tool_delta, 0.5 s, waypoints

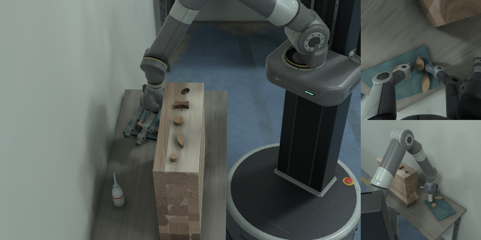R -141 1391 1513, -4 100 -4, -70 -5 -71, 23, tips 0 -25 175, 30 122 159, 0 21 176, -30 122 160. Base. Camera 1444, -3 67 74, 100 4 0

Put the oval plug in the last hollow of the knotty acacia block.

R500500512500500500508t500497501i500502498m500506502r500504496 B500500500
